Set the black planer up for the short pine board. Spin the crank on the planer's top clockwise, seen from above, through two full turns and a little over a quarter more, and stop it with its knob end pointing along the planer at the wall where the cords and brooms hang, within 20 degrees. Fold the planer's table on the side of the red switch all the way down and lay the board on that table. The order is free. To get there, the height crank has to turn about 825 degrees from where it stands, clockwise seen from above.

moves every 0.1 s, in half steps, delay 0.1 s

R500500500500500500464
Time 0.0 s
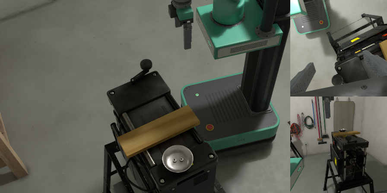C552 R512744508500600500520500402110e561685586

R496500500498498502500
R488506502494494504500
R484510505492492506500
R480516507488490508500
R468522507484484511500
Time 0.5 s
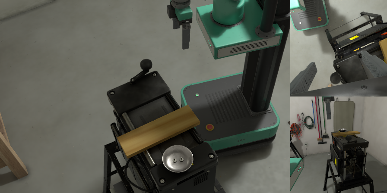C552 R510745509497600497524497403099e562684588

R456530509479478517500
R448536510477474523500
R446540512477474527500
R444542510481474529500
R442546508483476529500
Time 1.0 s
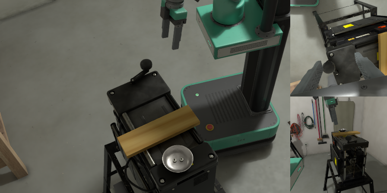C552 R499753511483596478544487411074e567684598

R438552508485476532500
R434558506487476534500
R430568502491478536500
R430578496495480532500
R436580492499484526500
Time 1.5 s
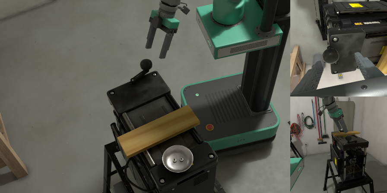C552 R483768512465586463563493423074e570684602

R448572488499490518460
R464560487500494510460
R476542487500498504460
R488522492
R496508498500500502460
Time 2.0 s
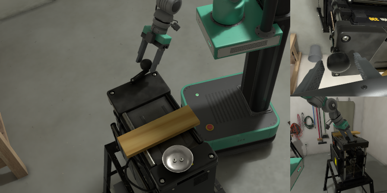C552 R473782509459582460569499428064e562686595

R500500500500500502460
R500498502500500500460
R500500502502500500490
R500500502502500500490
R500500502502500500490
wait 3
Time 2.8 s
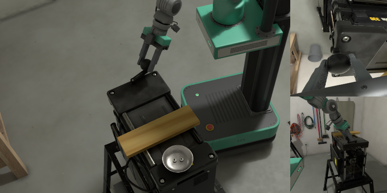C552 R473783509458582460569500428048e562686594

hold
R511500484
R521500465
R528500433
R521500409
R495500398
R467500397
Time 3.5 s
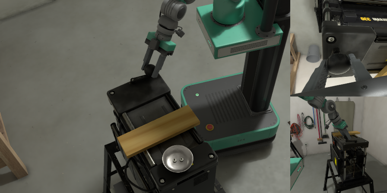C552 R477783501459582460569500427048e560687590

R439500412
R416498429
R399498457
R388498484
R389498518
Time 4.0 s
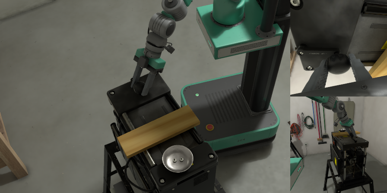C552 R465783479460583461570500428048e547694573

R396498549
R415498577
R439498596
R472498607
R502498608
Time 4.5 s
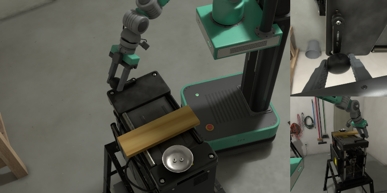C552 R442783490459583461569500428048e537697574

R535498601
R559498588500500500500
R582498565
R599498543
R608498514
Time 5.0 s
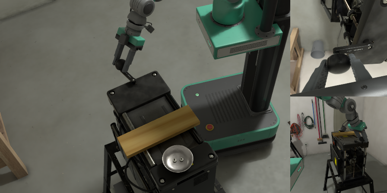C552 R450783513458581460569500427048e549690588

R609500486
R598500453
R584500429
R557500408
R531500397
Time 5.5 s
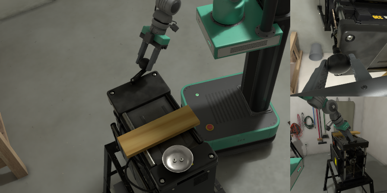C552 R473783509457581460569500427048e562687594

R498500392
R469498395
R441498410
R416498429
R397498457
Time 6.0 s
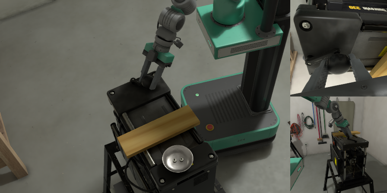C552 R473783485459582461569500428048e553691579

R388498484
R391498518
R398498547
R415498575
R439498596
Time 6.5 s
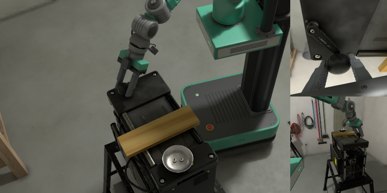C552 R449783481460583461570500428048e539698571

R470498607
R502498606
R533498599
R559498588
R584498567
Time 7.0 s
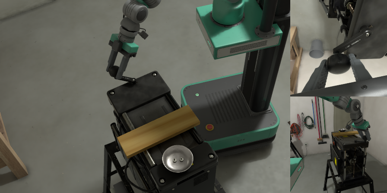C552 R443783505458582460569500428048e542693583

R599498543
R606498512
R607498484
R598498453
R582498429
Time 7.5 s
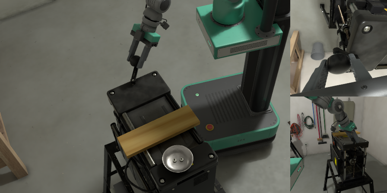C552 R465783514457581460568500427048e559687594

R557498410
R531498397
R500498392
R475498397
R457498419
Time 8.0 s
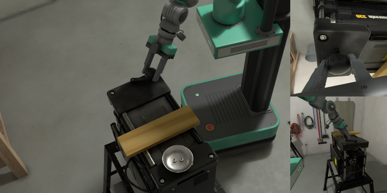C552 R478783494458582460569500428048e558688587

R450498440
R455498462
R465498477498500502540
R478498489
R488498496
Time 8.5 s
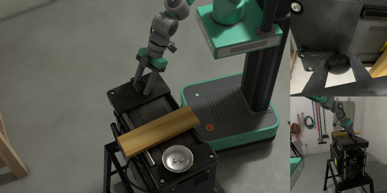C552 R468783481459583461569500428048e550693575

R492498496
hold
hold
R502500500
hold
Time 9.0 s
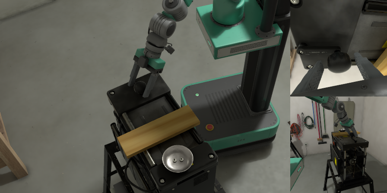C552 R466783480458582460569500428076e549693575

hold
hold
R512480508
R528460513504498502500
R558446512508492504500
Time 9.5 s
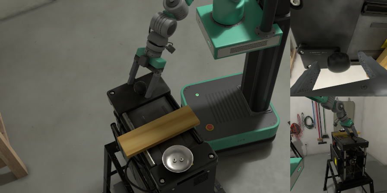C552 R468781481458582460569500428088e550693575

R584452505516486507500
R602468495520480511500
R611486486524476513460
R611506478526474513460
R609516472526474515460
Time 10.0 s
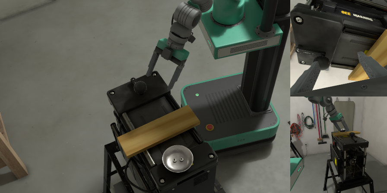C552 R490772480457584466578516440088e560689581

R605526471526472515500
R601530471526472515460
R591536471524470515467
R579544473523470517500
R567550476523470517500
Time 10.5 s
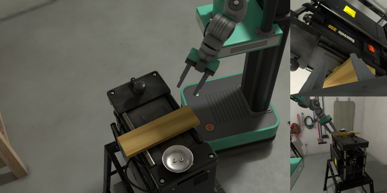C552 R514779473453584473586537466050e566690575

R557554478522470515500
R543562481522468513500
R529568485520466513500
R512576488520466513500
R500584490520466511500
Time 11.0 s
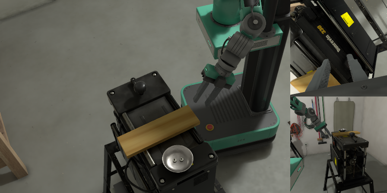C552 R525794468450583476586551497040e570695564

R488594490520466511500
R478602487520468509500
R470606487518472509500
R465604483514476506500
R463594483508482504500
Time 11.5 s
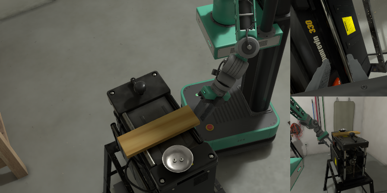C552 R521818465449583477578556528040e569704553

R463582483506488502460
R468560485502494502500
R476542489
R486520494
hold
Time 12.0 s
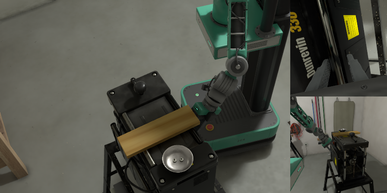C552 R514834461449583476575556536039e564715543

hold
hold
hold
hold
R514500506
R530504515
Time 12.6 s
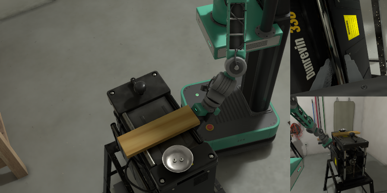C552 R513835461450583476575555536029e564716542

R551510526
R567518532
R575530536500500502500
R579540539
R575552536
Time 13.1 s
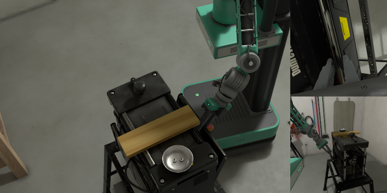C552 R527836468448581475574558535020e570714545

R571560534
R563562530
R555564526502498494510
R541554519502500494508
R534550515502500492517
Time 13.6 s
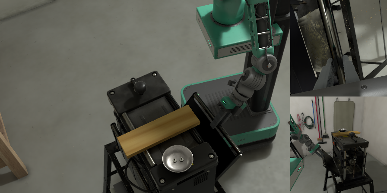C552 R542846475445580474572560535022e580718544

R528554513
R528550513502500494519
R526554513
R522556513500500498530
R520550511
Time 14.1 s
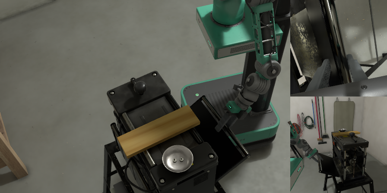C552 R549859479448582476574558535043e585725541

R516546509500498500514
R512544506
R510542504
R508536504
R508536504500500498500
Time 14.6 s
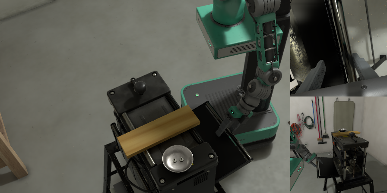C552 R552870480448582475573558536062e588734538

R508530504
R508528504
R506522502
R504520502
R502516500
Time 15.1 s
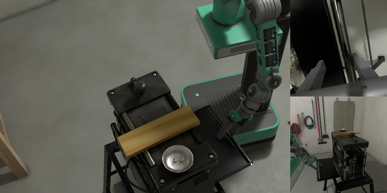C552 R554878481448582475574557535062e589740536

R502514500
hold
hold
hold
hold
R510478506500502500500
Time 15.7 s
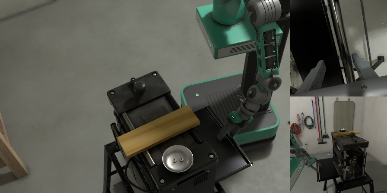C552 R554881481448582475574557536062e590743535

R518452511498504500500
R520416509494508498500
R508398504490514494540
R492386494486520492540
R476386489482524491540
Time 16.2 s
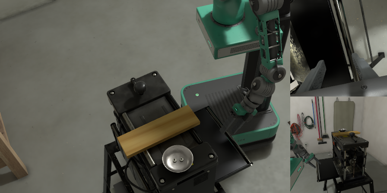C552 R557867482449582474577557530062e590730540

R467388483480526489540
R465388479478528489540
R467384475476528489540
R471386477476528489534
R473384477474528487500
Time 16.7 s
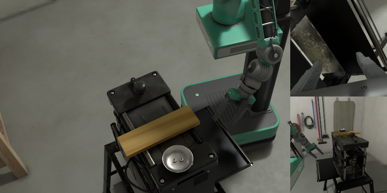C552 R550839478450582471585553502085e582710552

R477384477472530487500
R479386475472528487500
R481384473472528487500
R475388473472528487500
R469392471472530487500
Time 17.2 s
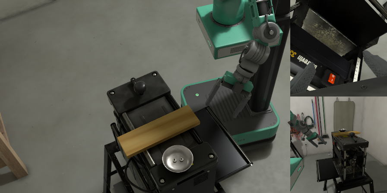C552 R545811472452580463587540471110e576697566

R459398467474532487500
R449404462478532487500
R437414458480534487500
R425424454482536485500
R416440451486536488500
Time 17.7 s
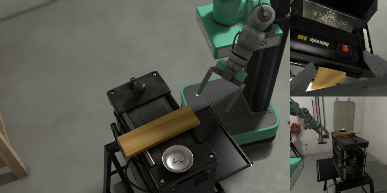C552 R534786464450577460579521442110e572693571

R406450447488536488500
R402464447492534490500
R400472447492534490500
R398484447492530492500
R398492445492528492500
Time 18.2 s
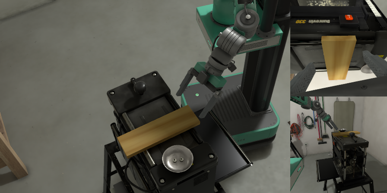C552 R514775453448579468561508421110e566699557

R402506449494524494500
R411518455494518496500
R431526466496510500500
R449524474496504500500
R474516485
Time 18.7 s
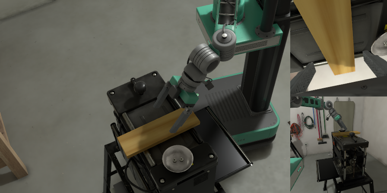C552 R489776440447581475543501410110e556716540

R490506494
hold
hold
hold
R496516498
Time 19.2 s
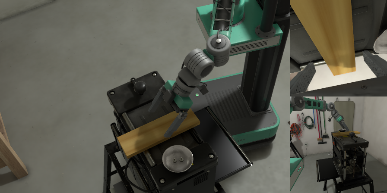C552 R486779438447581475543500410110e555719538

R492532496
R488546494
R488542494
R490536496
R492526496
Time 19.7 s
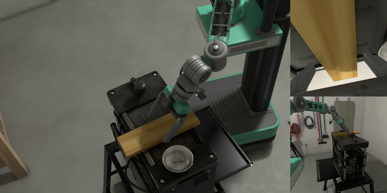C552 R484786437447581475543500410110e553722537

R496514498
hold
R500500502
R500500502500500500460
R500500500500500500460
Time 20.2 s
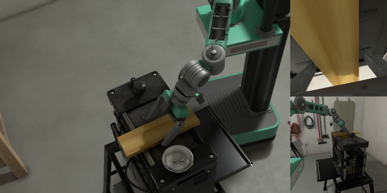C552 R483789437447581475543500410110e553723536

R500500500500500500460
R500500500500500500460
R500500500500500500460
R500500500500500500460
R500498500500500500490
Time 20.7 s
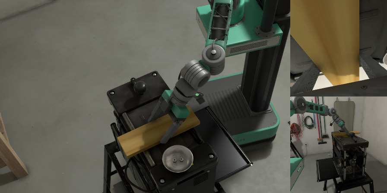C552 R483790437447581475543500410087e553723536

R502492502500500500490
R504482502500500500490
R512462506
R516448509
R514456508
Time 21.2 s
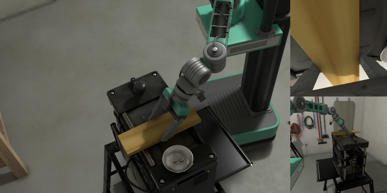C552 R484785437447581475543500410087e553722537

hold
R502498500
hold
hold
hold
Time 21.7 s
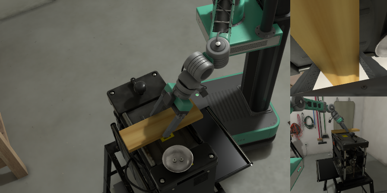C552 R485782438447581475543500410087e554719538

hold
R522492515500494500500
R547486532500488500500
R574478552500480500500
R592478563502474500500
R600482567504470498500
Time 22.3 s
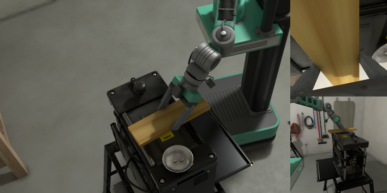C552 R493780443448581471549500413087e558709546

R604482569504468498500
R604486569502466498500
R604490567502462498500
R606496568502460498500
R602500563502458498500
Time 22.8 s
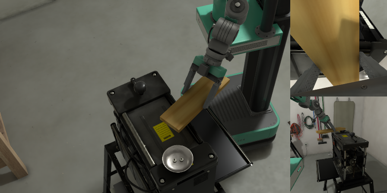C552 R521776461460581457574501433087e566692572

R596510559502456498500
R586516553502456498500
R573532546504456498500
R561546538504456498500
R545564528504458498500
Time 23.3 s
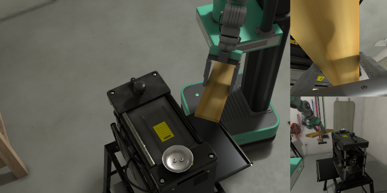C552 R542781474479582447593501464087e569687593

R533578521504458498500
R520592515504456500500
R508602508504456500500
R496614502502458498500
R486618496500460498500
